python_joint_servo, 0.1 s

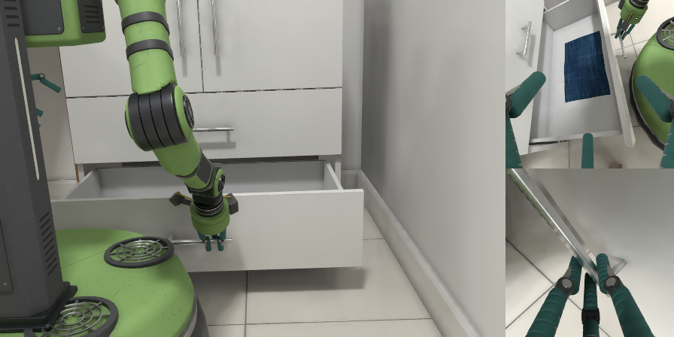R joints -34 8 7 92 -157 27 -106, 269 -293 174, 53 1 -85, 85 0 53, 19. L joints -5 50 -20 132 80 -56 136, 330 78 491, 15 -81 -57, -98 -19 1, 102. Torso joints 341. Camera -834 -407 668, 96 2 -27, 1 -100 -4
right.servo_j([-0.596, 0.139, 0.122, 1.603, -2.748, 0.476, -1.848])
right.gripper.move(0.019)
left.servo_j([-0.085, 0.873, -0.353, 2.296, 1.397, -0.980, 2.378])
left.gripper.move(0.102)
torso.move(0.341)

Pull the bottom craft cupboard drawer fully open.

right.servo_j([-0.623, 0.129, 0.136, 1.609, -2.728, 0.465, -1.883])
right.gripper.move(0.000)
left.servo_j([-0.087, 0.873, -0.353, 2.295, 1.396, -0.979, 2.375])
torso.move(0.342)
